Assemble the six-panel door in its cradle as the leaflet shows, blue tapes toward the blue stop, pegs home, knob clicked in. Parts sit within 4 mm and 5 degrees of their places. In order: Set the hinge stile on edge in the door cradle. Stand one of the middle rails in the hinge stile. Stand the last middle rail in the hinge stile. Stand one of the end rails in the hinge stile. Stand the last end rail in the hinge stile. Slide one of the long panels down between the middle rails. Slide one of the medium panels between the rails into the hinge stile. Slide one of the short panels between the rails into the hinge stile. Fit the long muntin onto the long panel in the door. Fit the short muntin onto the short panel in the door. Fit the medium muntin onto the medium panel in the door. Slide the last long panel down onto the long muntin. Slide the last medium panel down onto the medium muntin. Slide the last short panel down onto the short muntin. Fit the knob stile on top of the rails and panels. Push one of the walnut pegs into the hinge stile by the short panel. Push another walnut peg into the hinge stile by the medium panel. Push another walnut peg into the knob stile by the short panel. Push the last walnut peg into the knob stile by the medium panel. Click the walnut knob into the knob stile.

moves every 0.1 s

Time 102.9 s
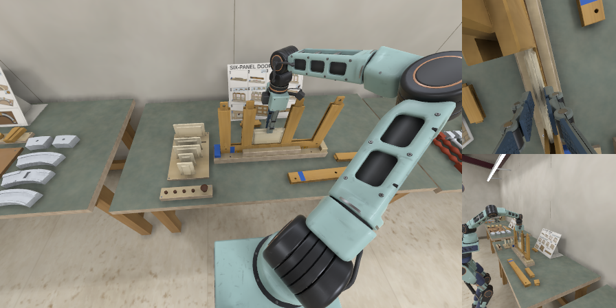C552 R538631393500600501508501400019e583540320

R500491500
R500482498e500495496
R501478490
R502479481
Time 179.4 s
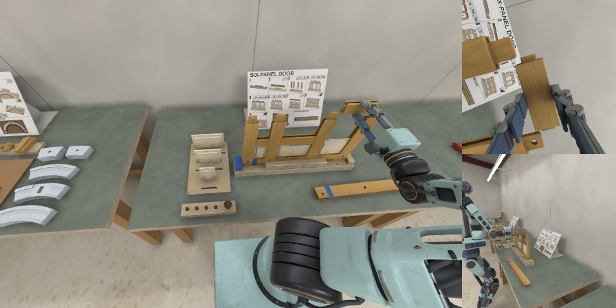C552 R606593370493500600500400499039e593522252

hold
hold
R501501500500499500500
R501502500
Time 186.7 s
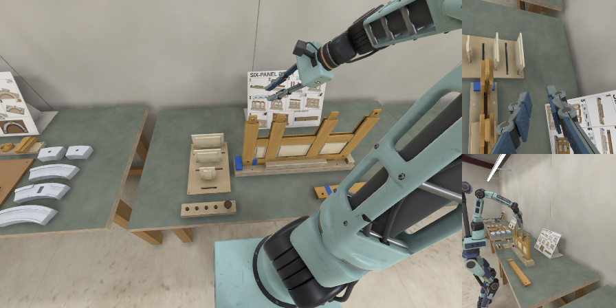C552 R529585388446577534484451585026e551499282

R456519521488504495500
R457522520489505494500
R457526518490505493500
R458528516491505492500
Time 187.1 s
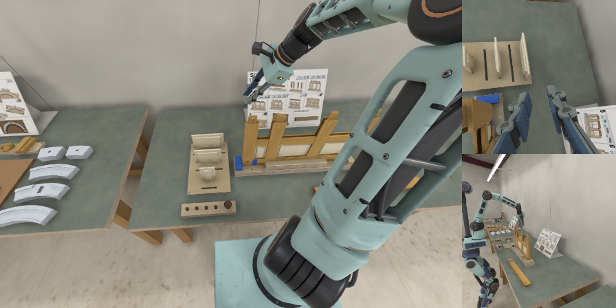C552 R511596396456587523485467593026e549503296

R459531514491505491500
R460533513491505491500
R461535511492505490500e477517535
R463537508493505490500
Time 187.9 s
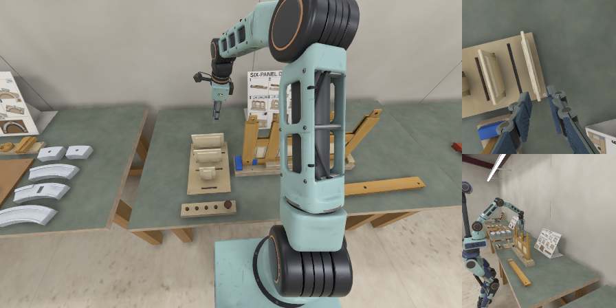C552 R480625403485599506491492599026e525520326

R472541498496502490500
R475538497496502491500
R482528497498501493500
R489517498499500496500
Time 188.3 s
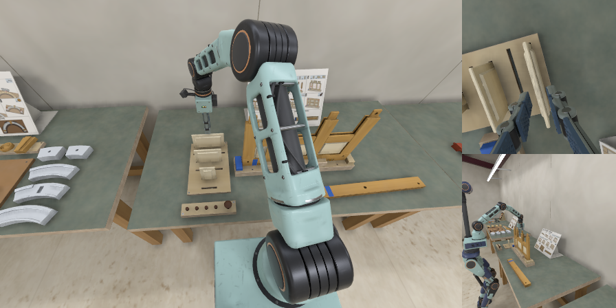C552 R469642402499600500493500600026e510532334

R495508499500500498500
hold
hold
hold
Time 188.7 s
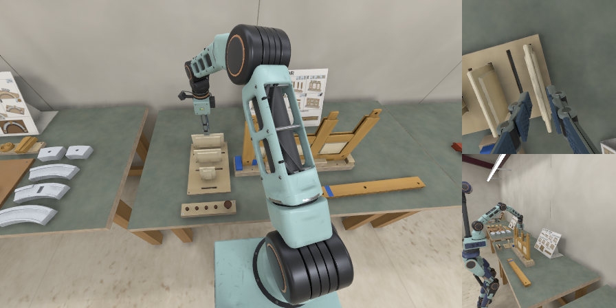C552 R468643402500600500493500600026e508533335

hold
R500505500e504503503
R500511499
R501516499
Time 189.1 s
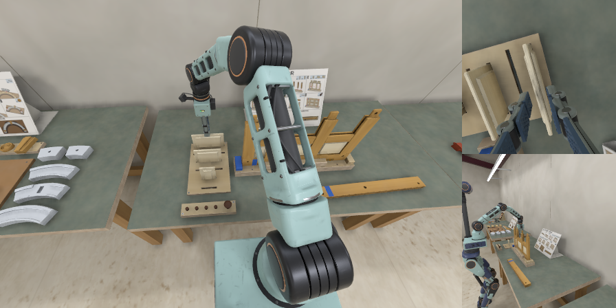C552 R468645402500600500493500600026e508534336

R500516500
R500512500
R500507500
hold
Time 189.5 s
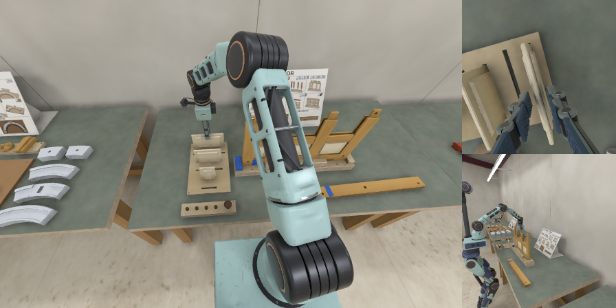C552 R468650402500600500493500600026e508537337

hold
hold
R500500500500500500474
hold
hold
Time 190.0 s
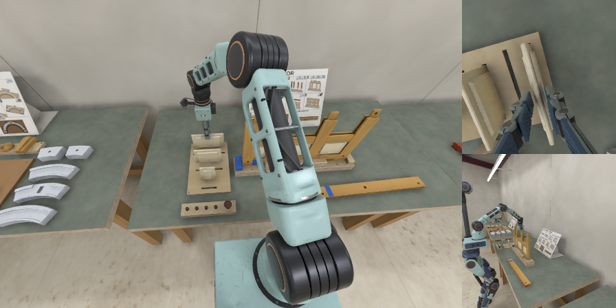C552 R468651402500600500493500600016e508537337

hold
hold
hold
hold
hold
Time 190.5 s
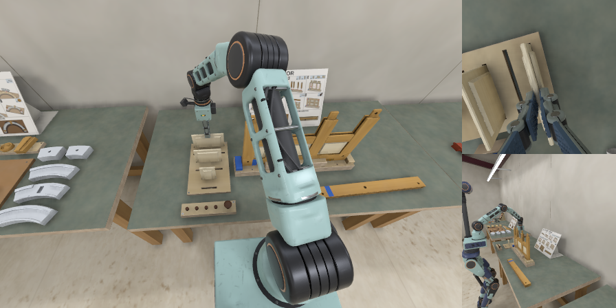C552 R468651402500600500493500600006e508537337

R499494500
R499487500
R500482500
R500480500
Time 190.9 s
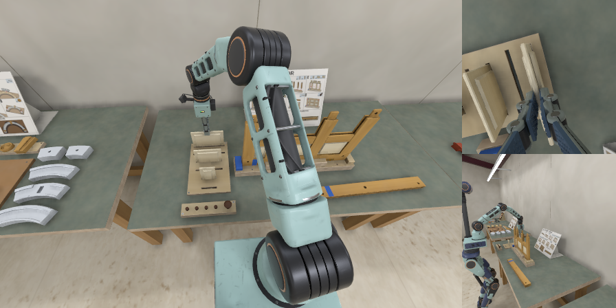C552 R468645402500600501493499600006e508535336

R500480500
R502480500
R512479498
R523477496
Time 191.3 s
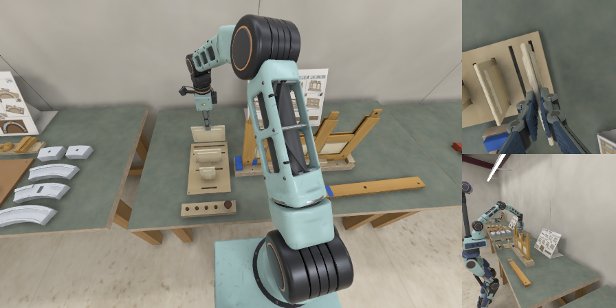C552 R470637401500600501493499600006e510530333

R533473493
R539470492
R541468492
R541468492e524480482
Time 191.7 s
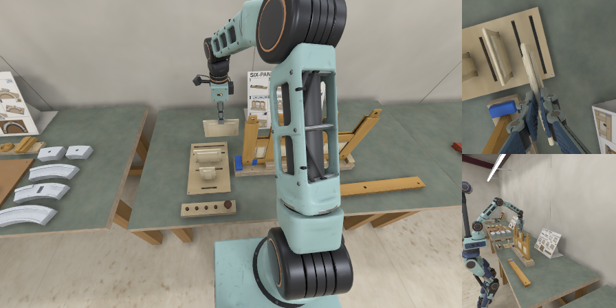C552 R488623398500600501493499600006e519519325

R540467493
R540467493
R540465493
R538465493
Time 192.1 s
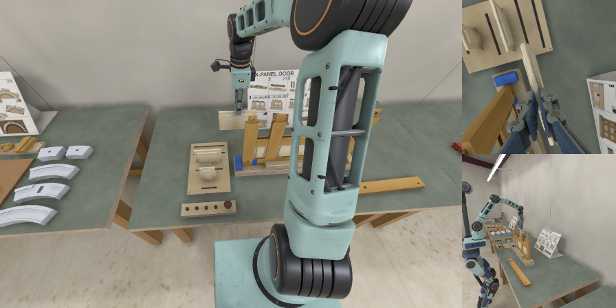C552 R506608395500600501493499600006e528511316

R538465494
R538465494
R537463494
R536463494
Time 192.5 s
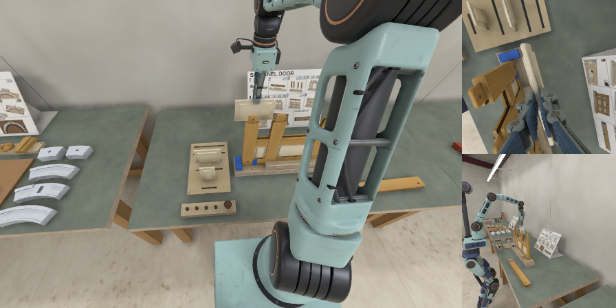C552 R522592392500600501493499600006e533506307

R537463493
R537463492
R537463490
R537465489
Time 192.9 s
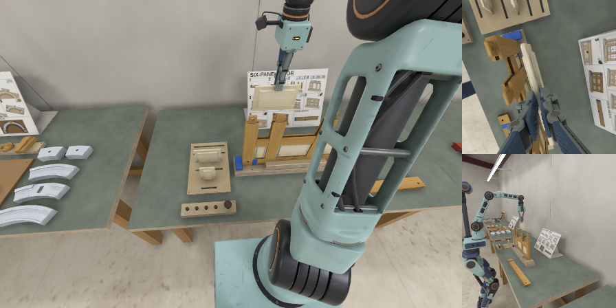C552 R538576388500600501493499600006e536503301

R538468486
R539471482
R540475477
R537483475
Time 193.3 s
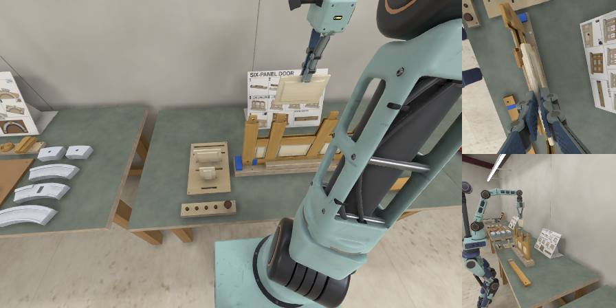C552 R555564379500600501493499600006e539500294

R530493478
R521501484
R512508491
R504512497
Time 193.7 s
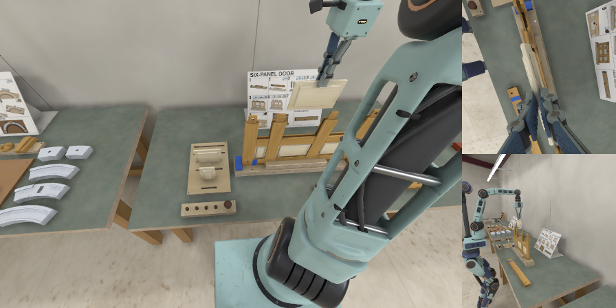C552 R563566373500600501493499600006e539499289

R500509500
hold
hold
hold
R500500500
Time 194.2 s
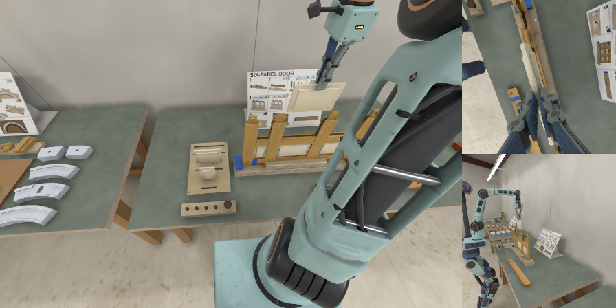C552 R563567373500600500493500600006e539499289

R501502499
R501504499
R500505500
R500504500
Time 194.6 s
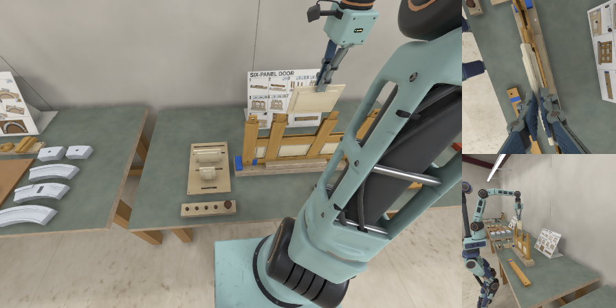C552 R563569373500600500493500600006e539499289

R500505500
R500505500
R500505500
R500505500
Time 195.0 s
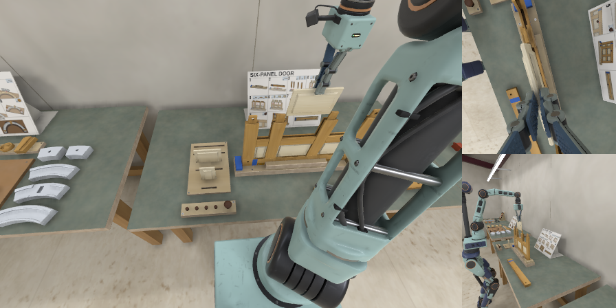C552 R563572373500600500493500600006e539499289

R500505500
R500504500
R500505500
R500505500
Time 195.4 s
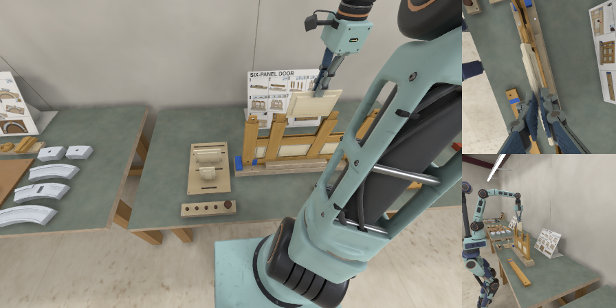C552 R563574373500600500493500600006e539499289

R500505500
R500505500
R500505500
R500505500
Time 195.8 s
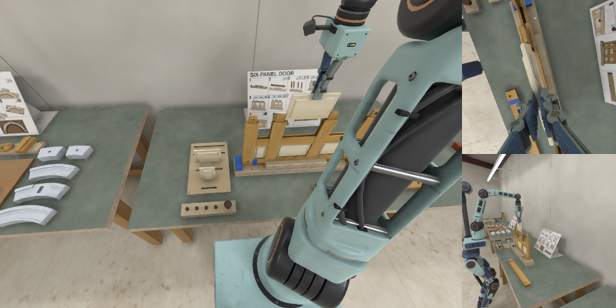C552 R563576373500600500493500600006e539499289

R500505499
R500505499
R500504500
R500503500
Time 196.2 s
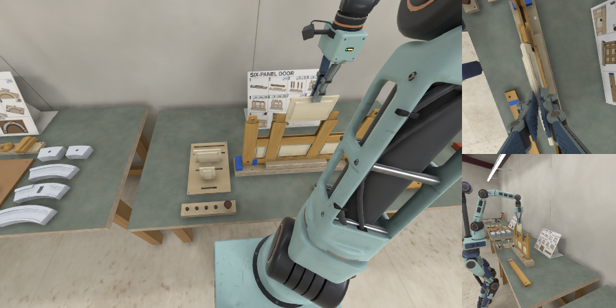C552 R563578373500600500493500600006e540499289

hold
hold
hold
R500508500
R500517500
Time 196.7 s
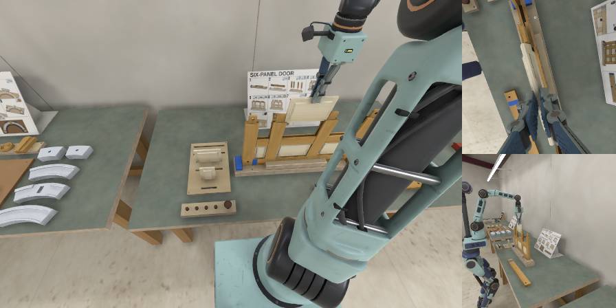C552 R563580373500600501493499600006e540499290

R500525500
R500528500e506502505
R500530500
R500529500
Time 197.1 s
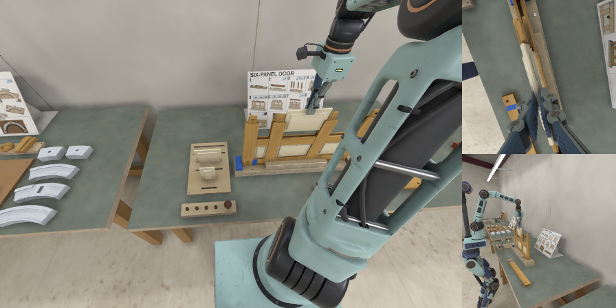C552 R563592373500600500493500600006e541500291

R499522500
R499515500
R500509500
R500507500500500500513
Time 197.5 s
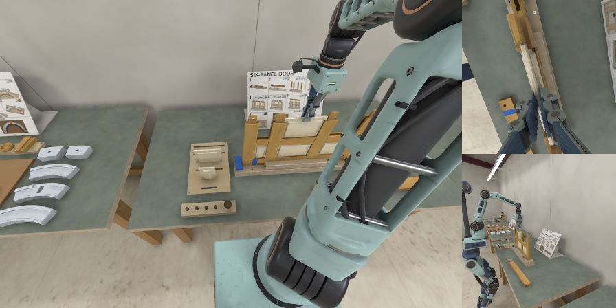C552 R563600373500600500493500600006e542501293

hold
hold
hold
hold
hold
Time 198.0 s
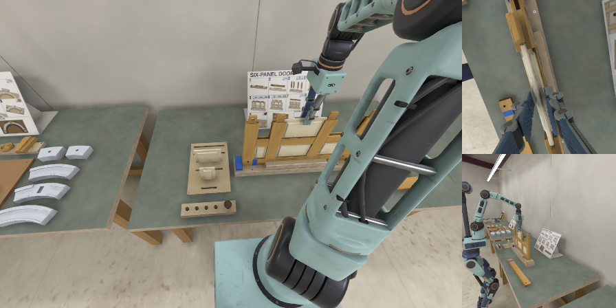C552 R563601373500600500493500600019e542501294

R500490500
R500480500
R500471500
R498469501
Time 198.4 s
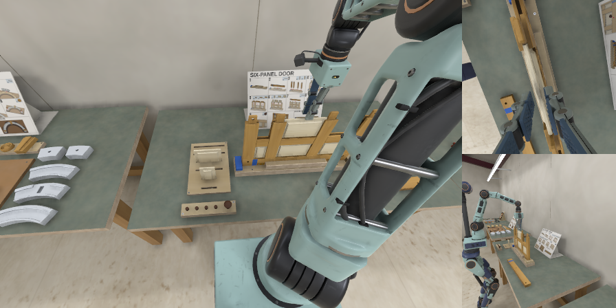C552 R563593374500600501493499600019e541500292

R489475508
R478485516499500500507
R466495523
R457503527500500500500
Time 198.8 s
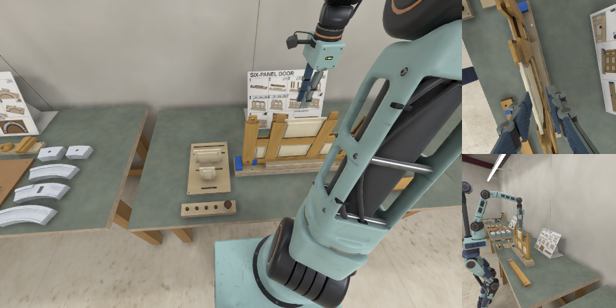C552 R556585378500600500493500600025e540501295

R452508526501501500500
R449513522
R449517517502500500500
R450521513502500500500e491506514
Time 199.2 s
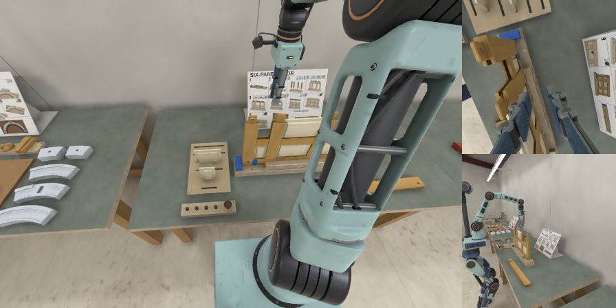C552 R533591389501600501494499600026e536504303

R452525509e492507514
R452529505501501500500
R452531501
R454533498
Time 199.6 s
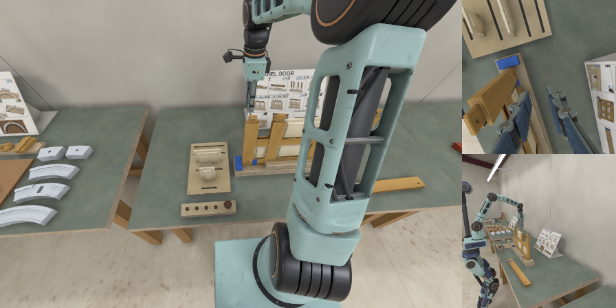C552 R512603392501600502495499600026e531507309

R457535495
R458536492
R458536489
R460537488
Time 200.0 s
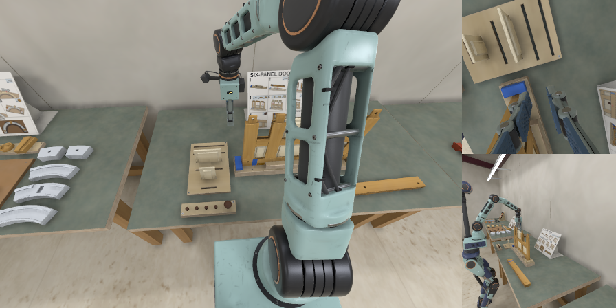C552 R493618389502600502495498600026e523511315

R462538486500499501500
R463538484e486512514
R464538483499499501500
R468534483
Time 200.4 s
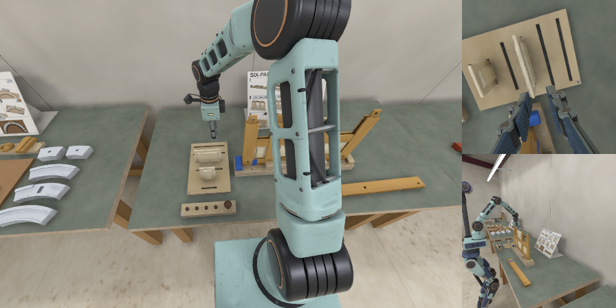C552 R477635382501600501493499600026e516516321

R477525487
R486515491500500501500
R494507496
hold
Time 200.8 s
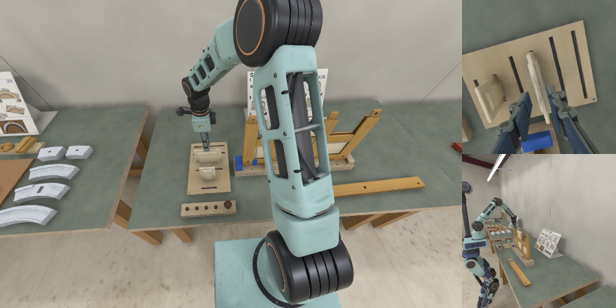C552 R470643378501600500493500600026e511519323

hold
R499505500
R499511500
R500516500
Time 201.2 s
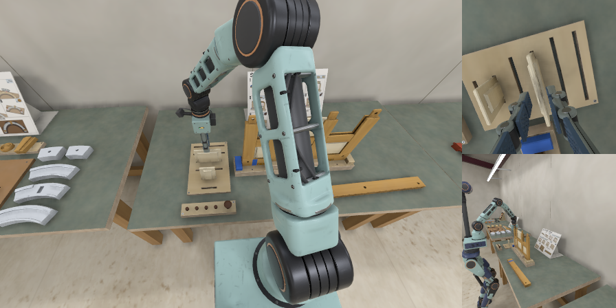C552 R470645378500600500493500600026e511520324

R500516500
R500512500
R500507500
R501503500
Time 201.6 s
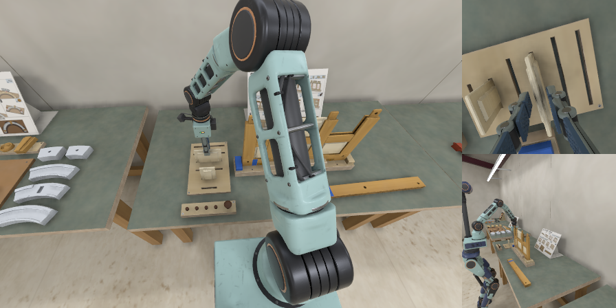C552 R470650378500600500493500600026e510523326

hold
hold
R500499500500500500474
hold
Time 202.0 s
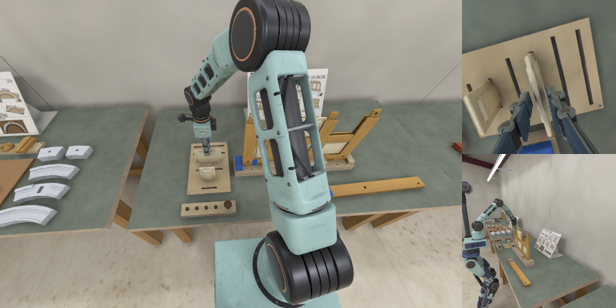C552 R470651378500600500493500600024e510523326

hold
hold
hold
hold
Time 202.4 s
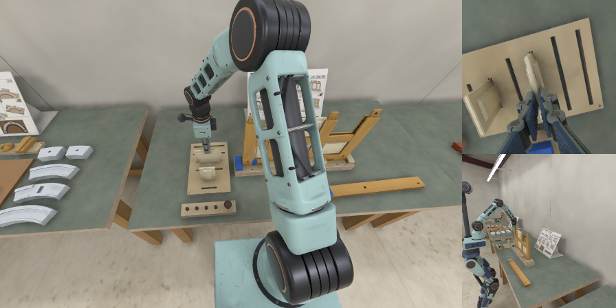C552 R470651378500600500493500600006e510522326

hold
hold
R500494500
R500487501
R500481500
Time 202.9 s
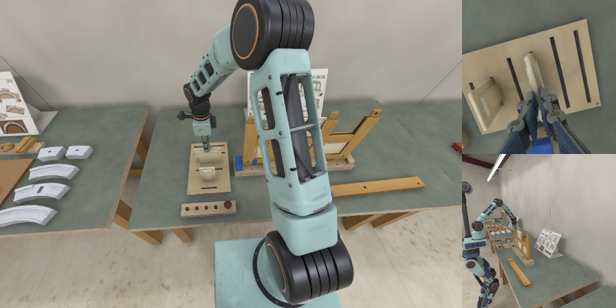C552 R470647378500600500493500600006e510521325

R500480500
R501480500
R503480502
R514478506
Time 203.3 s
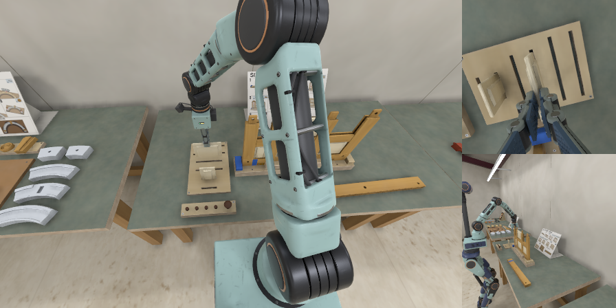C552 R471638379500600500493500600006e512517321

R527476510
R538473513e525488491
R542471514501499501500
R543471513
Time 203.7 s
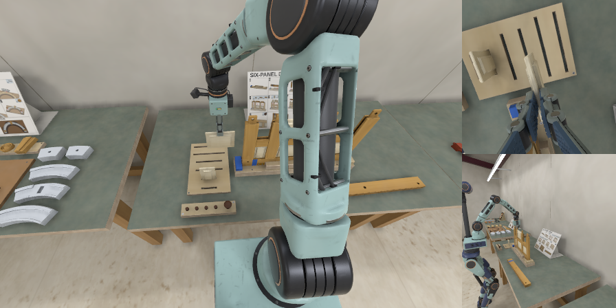C552 R488626384499600501492499600006e521512317

R544470512
R544469512
R546469512501500500500
R545469510
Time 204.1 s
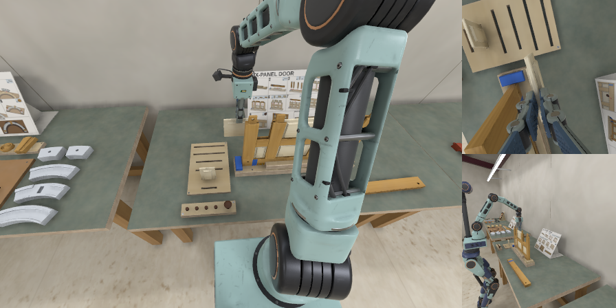C552 R507613389498600502492498600006e529508311

R544469508501499500500
R545468508
R544469506500500500500
R545470505
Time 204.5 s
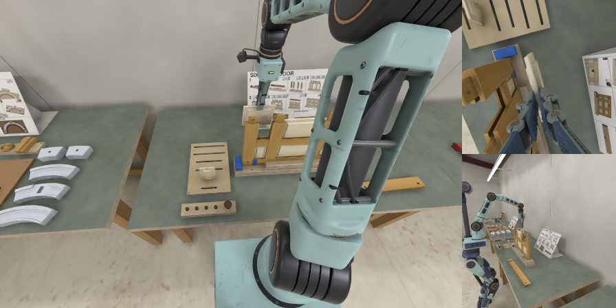C552 R524601392498600503491497600006e535506306

R546469503500500500500
R546469501e515499493
R545470500
R546471498
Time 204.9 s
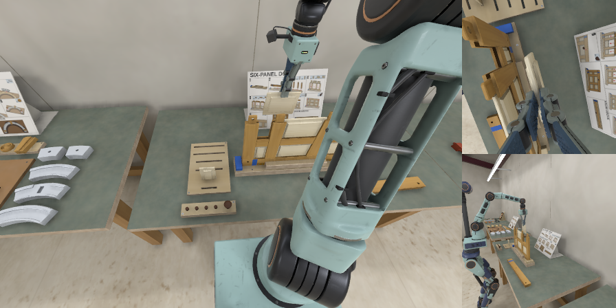C552 R546585392497600503491497600006e541505304

R546472497
R547473495
R548474493
R549475490
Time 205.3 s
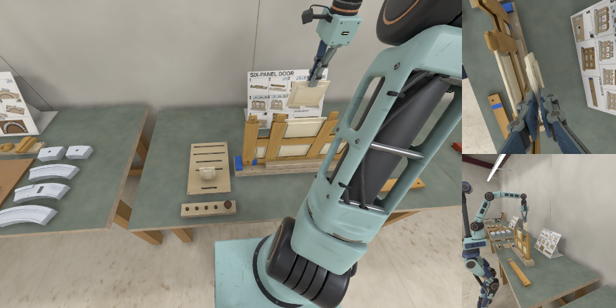C552 R567574390497600503491497600006e546506303

R549476488499500499500
R548480486
R549483484499501498500
R551485482499501498500
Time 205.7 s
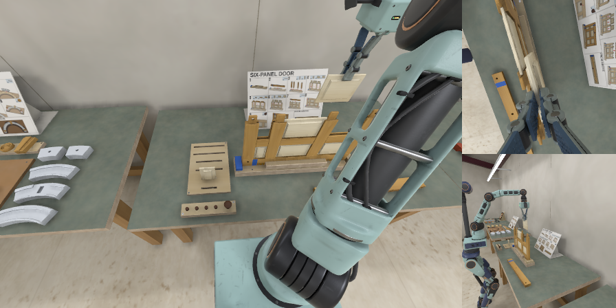C552 R588565383499600502492498600006e553507303

R549489482498501499500
R541497484498501499500
R532503487
R518508492
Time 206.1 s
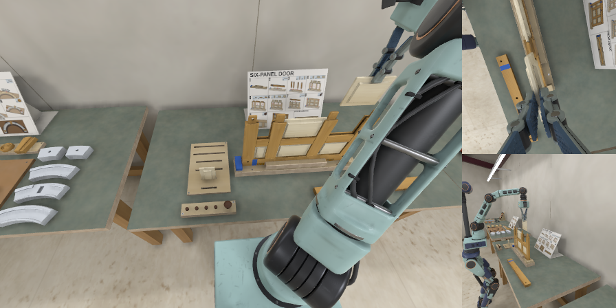C552 R605564377499600500493500600006e559510304

R507512497
R501509500e502499496
hold
hold
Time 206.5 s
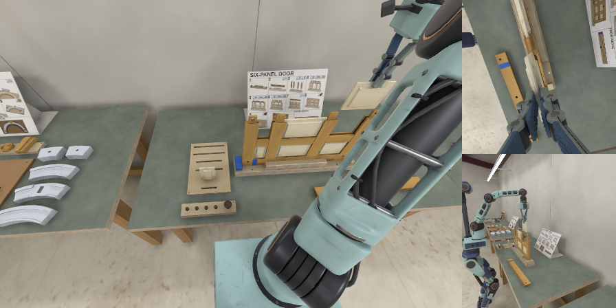C552 R605567377500600500493500600006e560510303

hold
R500500500
R500501499
R501503499
R501504500
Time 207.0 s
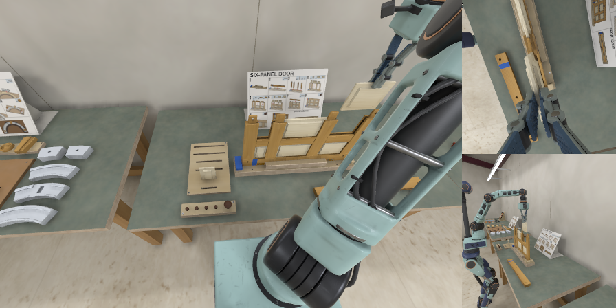C552 R606568376500600500493500600006e560510302

R500505500
R500505500
R500504500
R500504500
